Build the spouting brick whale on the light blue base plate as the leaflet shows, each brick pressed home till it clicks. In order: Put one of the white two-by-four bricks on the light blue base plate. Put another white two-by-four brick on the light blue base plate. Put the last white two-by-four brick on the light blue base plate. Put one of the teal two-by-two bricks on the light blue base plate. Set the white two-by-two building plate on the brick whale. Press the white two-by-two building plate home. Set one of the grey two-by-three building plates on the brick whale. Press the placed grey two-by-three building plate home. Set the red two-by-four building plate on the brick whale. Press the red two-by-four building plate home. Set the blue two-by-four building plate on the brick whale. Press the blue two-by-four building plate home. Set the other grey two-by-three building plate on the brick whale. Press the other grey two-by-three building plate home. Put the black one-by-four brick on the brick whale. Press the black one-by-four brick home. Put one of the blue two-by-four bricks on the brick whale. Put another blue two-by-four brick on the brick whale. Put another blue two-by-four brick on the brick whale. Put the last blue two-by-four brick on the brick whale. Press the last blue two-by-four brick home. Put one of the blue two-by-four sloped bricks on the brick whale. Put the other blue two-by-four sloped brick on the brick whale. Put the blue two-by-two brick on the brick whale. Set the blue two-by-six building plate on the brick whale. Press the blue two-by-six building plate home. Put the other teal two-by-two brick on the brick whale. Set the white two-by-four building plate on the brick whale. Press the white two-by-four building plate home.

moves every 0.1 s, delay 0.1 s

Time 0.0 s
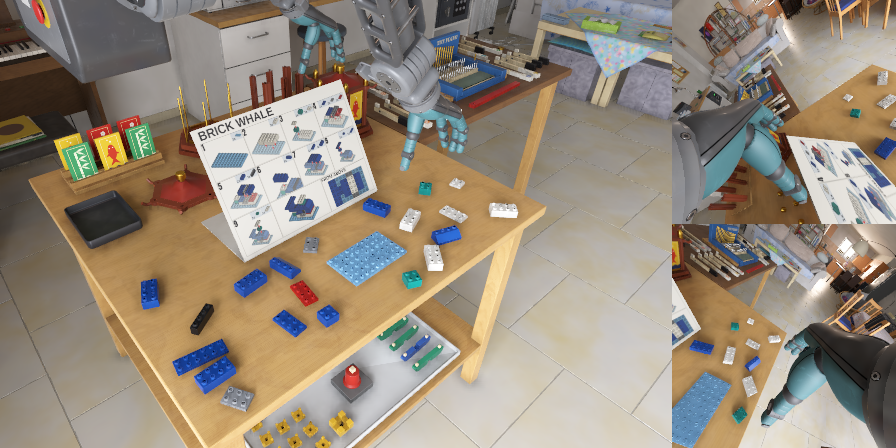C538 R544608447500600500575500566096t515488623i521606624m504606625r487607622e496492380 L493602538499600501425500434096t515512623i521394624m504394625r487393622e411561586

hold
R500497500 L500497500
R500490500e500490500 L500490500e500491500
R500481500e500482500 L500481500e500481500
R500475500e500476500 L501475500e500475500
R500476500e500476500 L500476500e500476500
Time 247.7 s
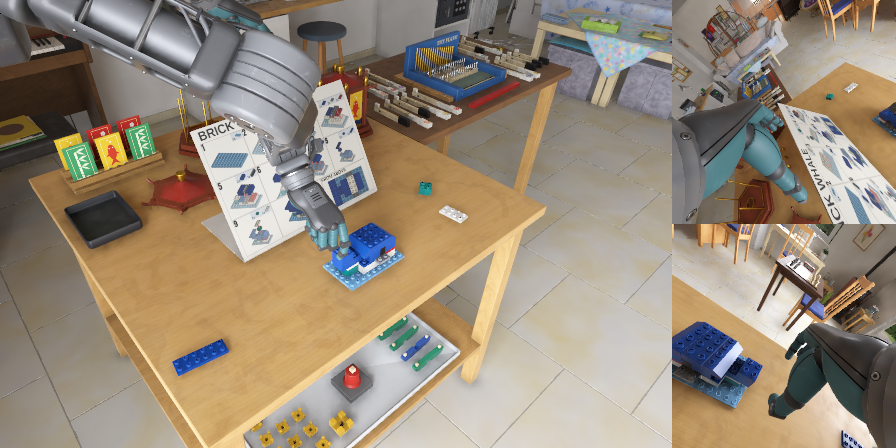C538 R498655435502600501566499425037t515510617i515582617m506544574r490540566e484552383 L456589504499600500425500434096t515512623i521394624m504394625r487393622e374548553

R463510469t500510496i501492498m500500498r500501498e494503483
R463510470500503501500t499501500i500498498m500500499r500501500e495502485
R463510469500503500500t500508498i501490494m500500498r500500498e494503485
R463510469500503500500t501497498i500503498m500500501r500500501e491507483
R463510469500502501500t501497498e485511477
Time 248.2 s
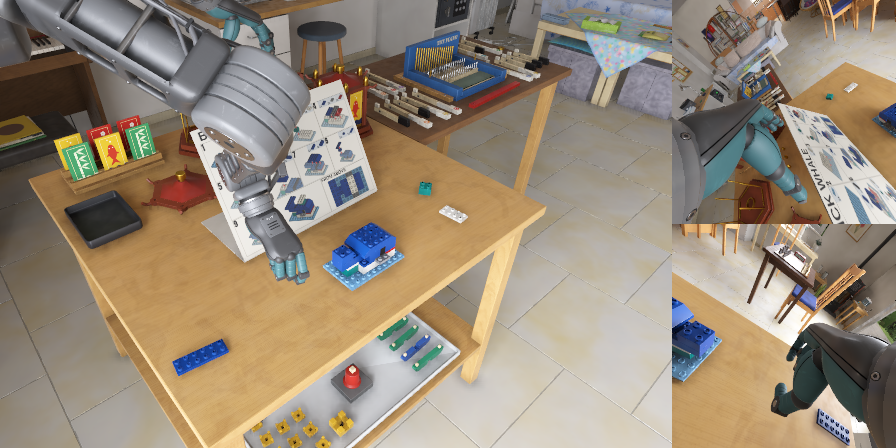C538 R479660419501600500562499422023t515520609i516573608m506544573r490541565e481554375 L456589504499600500425500434096t515512623i521394624m504394625r487393622e374549553

R463510470500503501500e477517469
R463510468e471519465
R463510468500503500500e468518464
R464509468500503500500e466515465
R463510469500503500500e464514468
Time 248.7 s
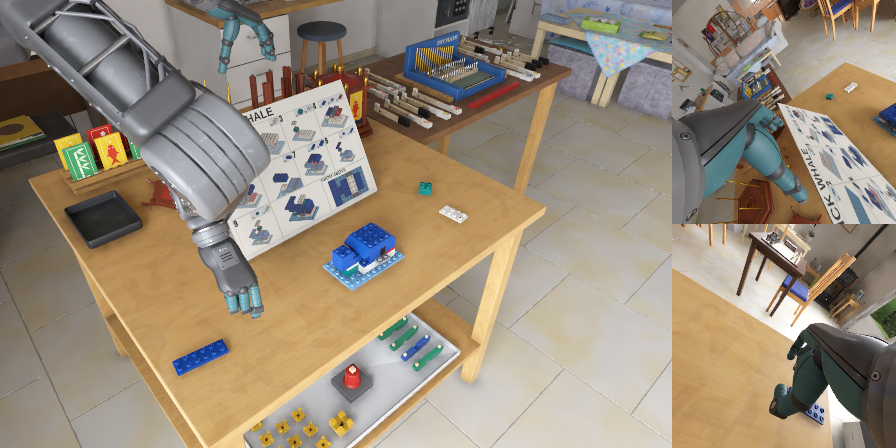C538 R461665403500600500559500419028t516517607i516576607m506544574r490541566e469562360 L456589504499600500425500434096t515512623i521394624m504394625r487393622e374548553

R462512469500502500500e463512470
R467516472500502500500e466511477
R475519478500502500500e472511485
R484519487500502500500e479511493
R492516494e486509497
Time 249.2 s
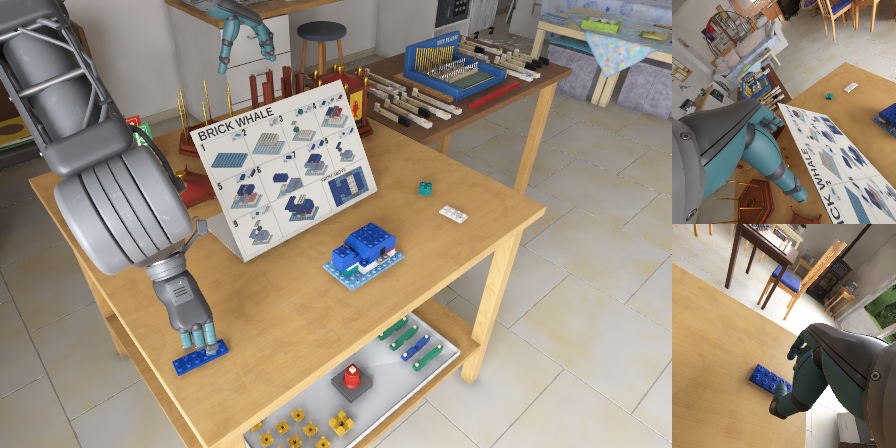C538 R445672390500600500556500417028t516517607i516576607m506544574r490541566e453568347 L456589504499600500425500434096t515512623i521394624m504394625r487393622e374548553

R497510498e492506500
R500505500e496503500
hold
hold
hold
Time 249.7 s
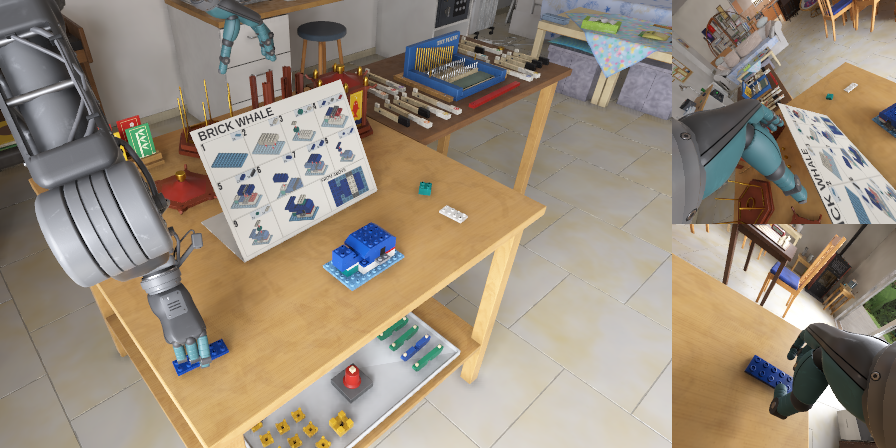C538 R443677388500600500555500416028t516517607i516576607m506544574r490541566e449571346 L456589504499600501425500434096t515512623i521394624m504394625r487393622e374548553

R500507501e494505500
R500514502500499500500e487510501
R499516502e485511501
R499513500e488508501
R500509500e491506500
R500506499e493504499
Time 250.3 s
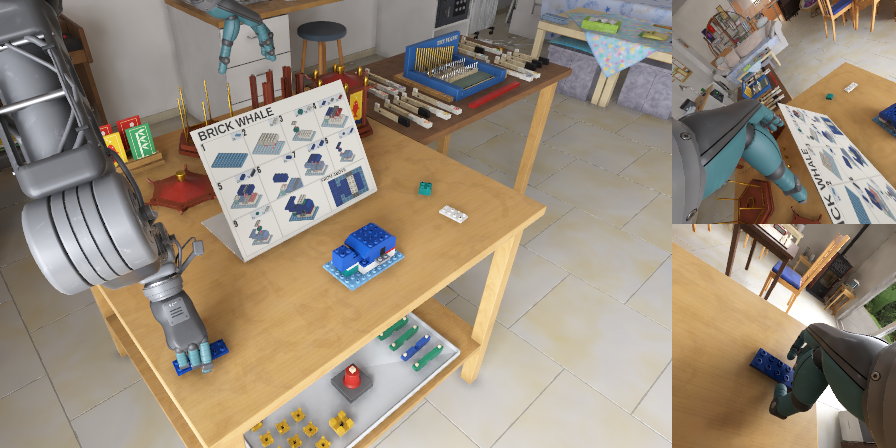C538 R442682389500600500556500417028t516517607i516576607m506544574r490541566e444574347 L456589504499600501425500434096t515512623i521394624m504394625r487393622e374548553

Re495502499
hold
hold
hold
Rt500505500i500495501
hold
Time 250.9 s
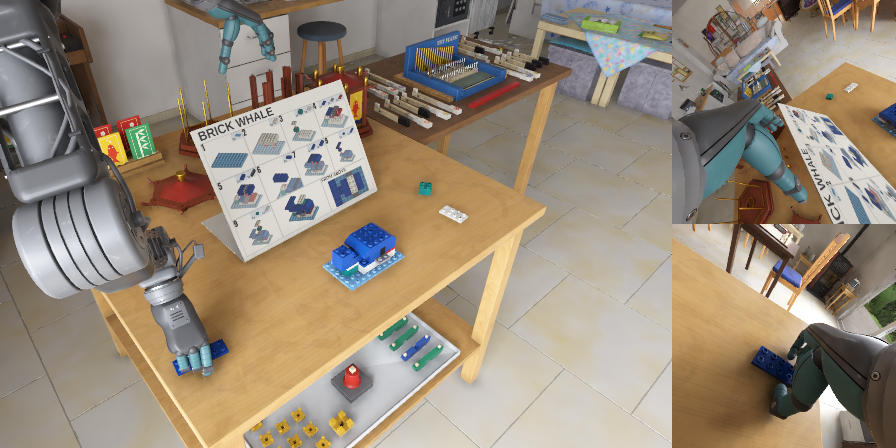C538 R442684389500600500556500417028t516517607i516576607m506544574r490541566e442575346 L456589504499600501425500434096t515512623i521394624m504394625r487393622e374548553

hold
Rt501502500i501495500
Ri501495500
Rt500499500i500495500
Rt499496500i500495500
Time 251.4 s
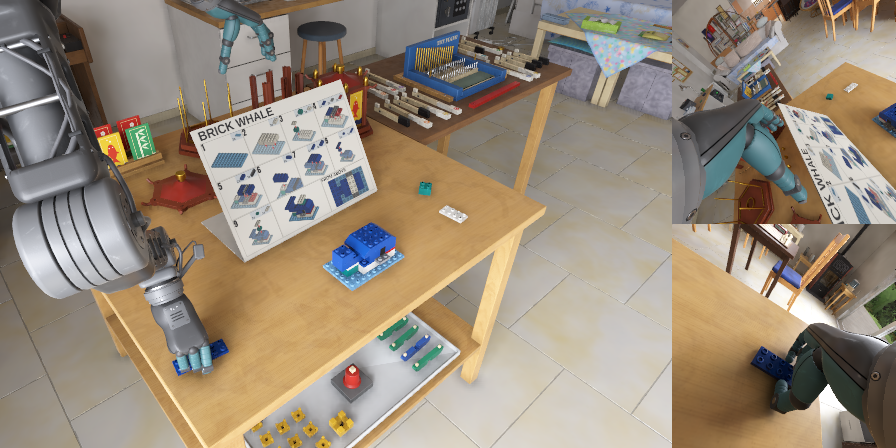C538 R442684389501600500556500417018t517523607i517568607m506544574r490541566e442575346 L456589504499600501425500434096t515512623i521394624m504394625r487393622e374548553

Ri500495500
Ri501495500
Ri501495500
Rt500502500i500499500
Rt501505499i500499499m500500498r500500498
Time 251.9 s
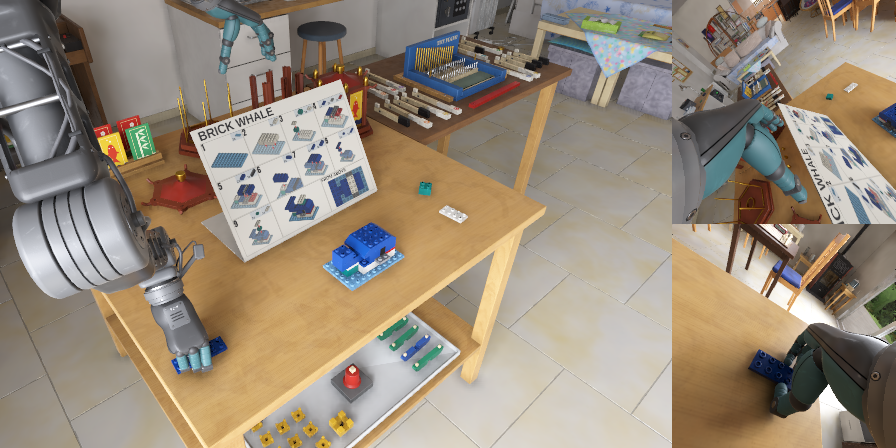C538 R442684389501600500556500417019t516519607i518562608m506544574r490541566e442575346 L456589504499600501425500434096t515512623i521394624m504394625r487393622e374548553

Ri500499499m500500497r500500497
Rt501505499i501496499m500500497
R500499500t500503499m500500497r500500497
R500496500m500500497r500500497e498499497
R500491500i500494498m500500497e495497493
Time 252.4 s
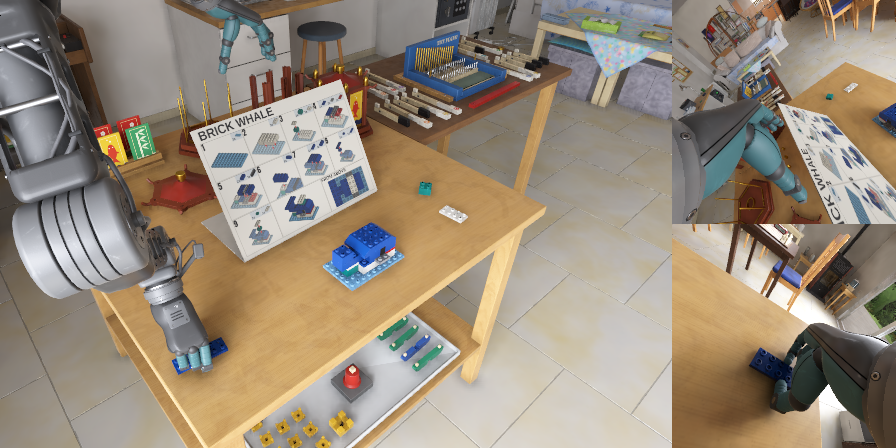C538 R442683389500600500556500417017t517523607i518565609m506544570r490541562e442575346 L456589504499600501425500434096t515512623i521394624m504394625r487393622e374548553

R500485499m500500497r500500497e493494490
R504479503500498500500e494491489
R511474508500494500500i501494497m500500497r500501498e502488490
R521476517501487500500
R531484524501479500500
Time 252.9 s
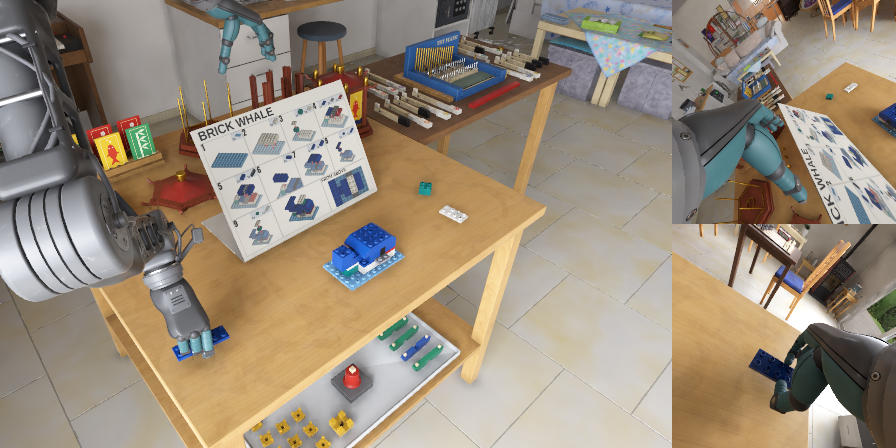C538 R445674391500600500560500420017t517522607i517565609m506544565r490541558e440572342 L456589504499600501425500434096t515512623i521394624m504394625r487393622e374548553

R537492529501474500500
R538497531502472500500t499502498m500501500r500501499
R538499531502472500500
R538500531502472500500
R539499531502472500500
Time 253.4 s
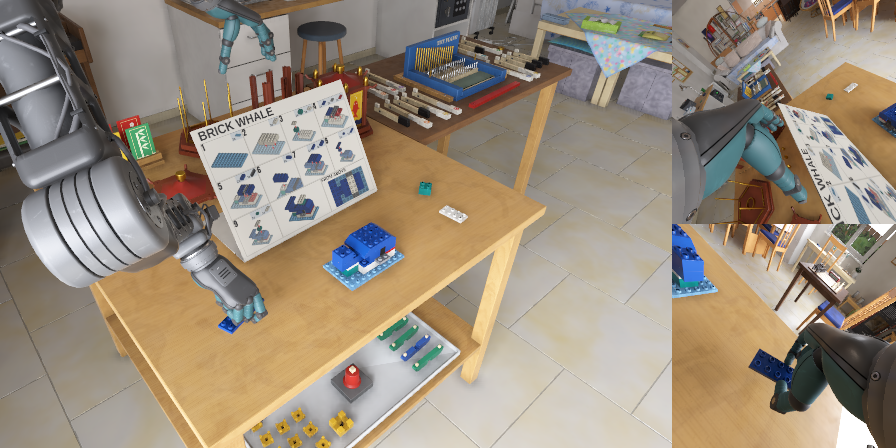C538 R463671406499600502589502454017t517522607i517564608m506545565r490543557e448568344 L456589504499600501425500434096t515512623i521394624m504394625r487393622e374548553

R539499531501472501500e520491508
R538496531501472501500
R538491530502472501500
R535484529502472501500
R535477527502472501500
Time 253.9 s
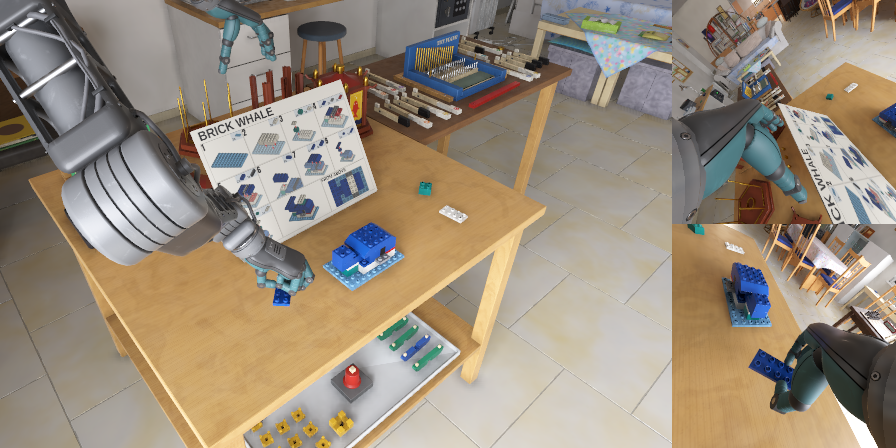C538 R481668421496600503600504501017t517522607i517564608m506545565r490543557e457564347 L456589504499600501425500434096t515512623i521394624m504394625r487393622e374548553

R534475527501472501500
R534477527501472501500
R535485529501472502500
R537492530501472502500
R534500528501475501500
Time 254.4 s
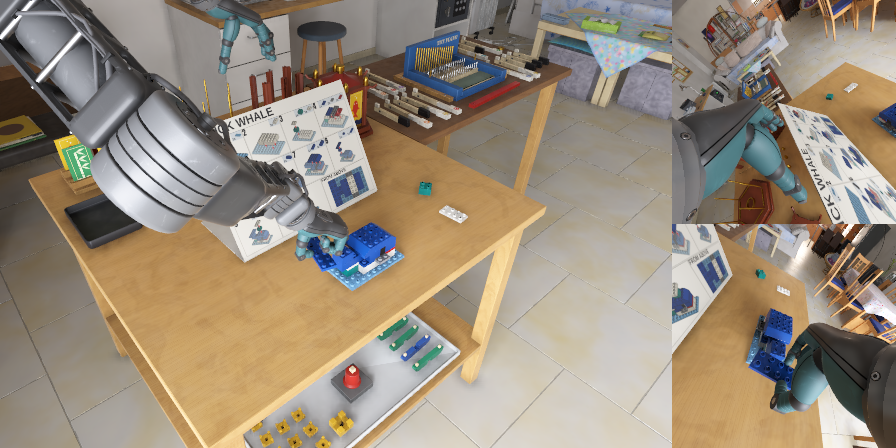C538 R499658435492600502588506548017t517522607i517564608m506545565r490543557e466555349 L456589504499600501425500434096t515512623i521394624m504394625r487393622e374548553

R526505522501481501500t498502499
R515508513500488500500
R507507506500494500500
R501505501
hold
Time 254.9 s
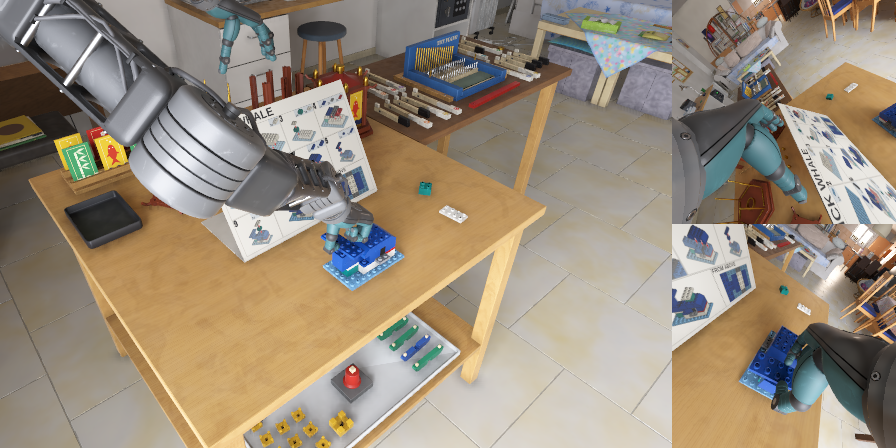C538 R508661443491600500573506568017t516522607i517564608m506545565r490543557e470557357 L456589504499600501425500434096t515512623i521394624m504394625r487393622e374548553

hold
hold
R501506501500504500500
R501510502500507499500
R500510502499506499500e498509506
R500506501
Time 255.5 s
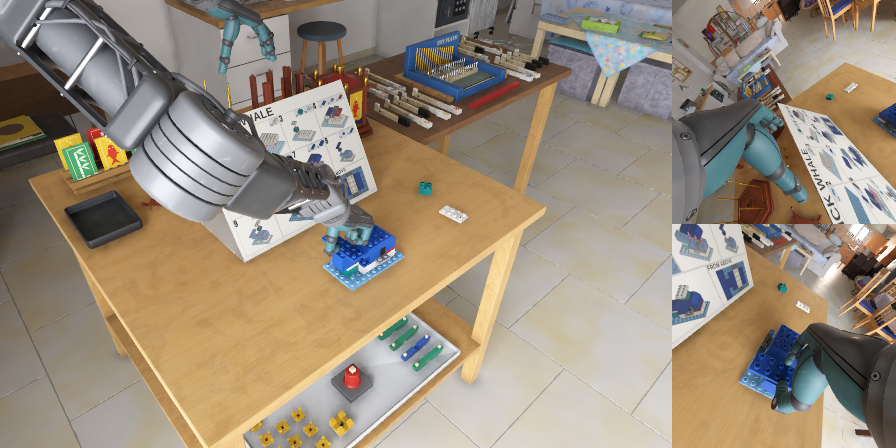C538 R508663443492600501576506564017t516522607i517564608m506545565r490543557e470560358 L456589504499600501425500434096t515512623i521394624m504394625r487393622e374548553

R500501500
R498501498
R499501498
R503501499
R503501501
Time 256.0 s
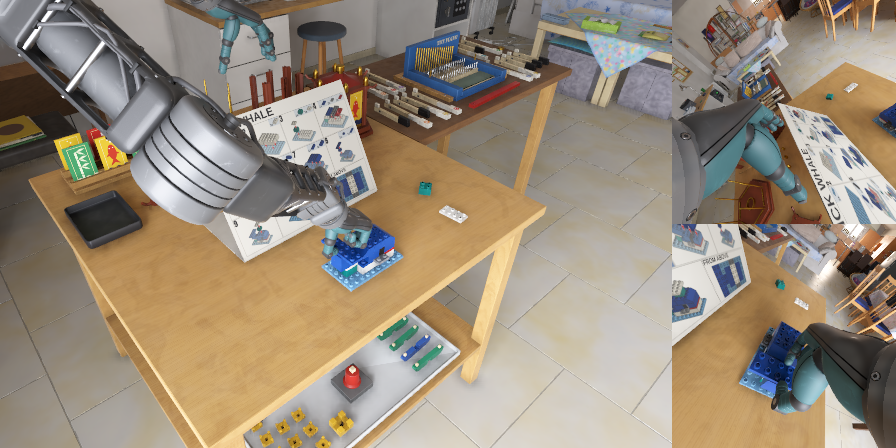C538 R508664443492600501578506562017t516522607i518564608m506545565r490543557e469560359 L456589504499600501425500434096t515512623i521394624m504394625r487393622e374548553

R501501503
R498501502
R497501500
R498501499
hold
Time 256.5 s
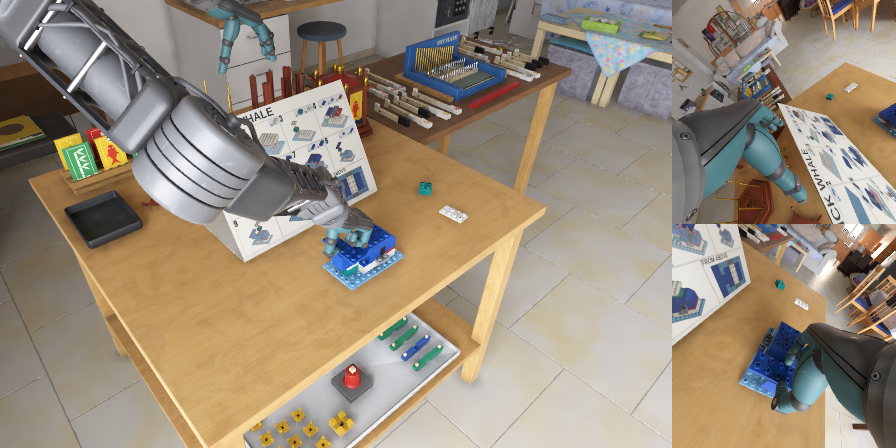C538 R508664444492600500578506562017t516522607i518564608m506545565r490543557e470561359 L456589504499600501425500434096t515512623i521394624m504394625r487393622e374548553

R500501499
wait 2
Rt500501499i500497499
R500500499t499500500i500499500
Rt500498500i500502500
Rt499495500i499505500
Rt499493500i499511499m500499502r500499502
R500499500t500498500m500499505r500499505
R500497500t501502499i499505499m500500506r500499505
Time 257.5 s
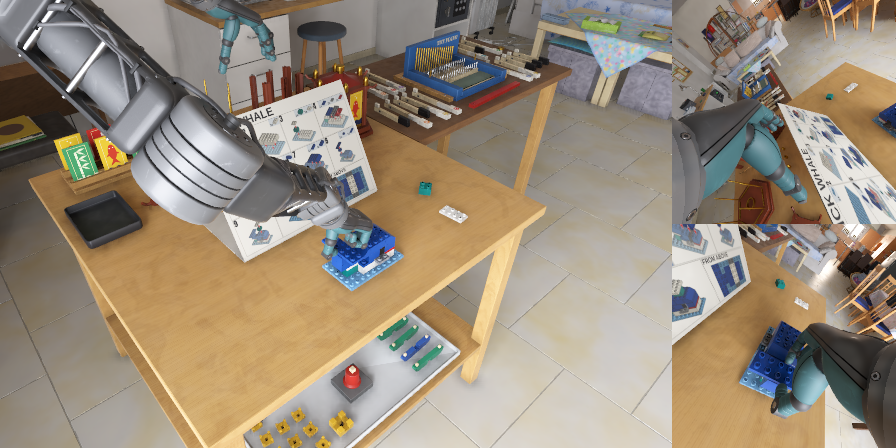C538 R508664443492600500578506562025t515517607i517570608m506545565r490542558e470560359 L456589504499600501425500434096t515512623i521394624m504394625r487393622e374548553

R501495500i500501500m500500506r500499505
R501493501m500500504r500499504
R500491501m500499503
R499493501m500500502
R500497500r500500501
